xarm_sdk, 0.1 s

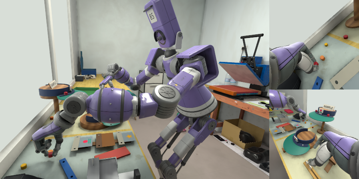R 455 -158 116, -19 38 -91, 89 45 0, 28, tips 15 17 124, 15 76 125, 6 43 74, -10 40 66. L 718 262 33, 3 0 -100, -97 23 -3, 4, tips 15 -32 124, 16 -60 126, 7 -44 67, -10 -41 59. Base. Camera 572 756 379, -30 -92 -24, -95 30 4
right.set_servo_cartesian([454.5, -158.3, 116.1, 179.9, -25.1, 117.0])
right.set_gripper_position(250)
right.move_thumb(14.5, 16.7, 124.5)
right.move_index(15.3, 76.5, 125.3)
right.move_middle(6.5, 43.3, 73.8)
right.move_ring(-10.0, 40.1, 65.8)
left.set_servo_cartesian([718.0, 262.4, 33.0, -178.1, 0.3, -103.2])
left.set_gripper_position(40)
left.move_thumb(15.1, -32.4, 124.1)
left.move_index(15.5, -59.8, 125.7)
left.move_middle(6.7, -44.0, 66.8)
left.move_ring(-10.0, -41.2, 58.9)
base.move(0.0, 0.0, 0.0)

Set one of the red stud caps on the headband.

right.set_servo_cartesian([454.5, -158.2, 116.0, 179.9, -25.1, 117.0])
right.set_gripper_position(252)
right.move_thumb(14.6, 16.9, 124.4)
right.move_index(15.4, 76.5, 125.3)
right.move_middle(6.5, 43.5, 73.1)
right.move_ring(-10.0, 39.9, 65.7)
left.set_servo_cartesian([715.8, 257.5, 37.0, -178.1, 0.2, -103.2])
left.set_gripper_position(0)
left.move_thumb(15.3, -36.7, 123.0)
left.move_index(15.6, -55.2, 124.5)
left.move_middle(6.7, -44.0, 67.9)
left.move_ring(-9.9, -41.5, 59.8)
base.move(-0.2, -0.1, 0.0)
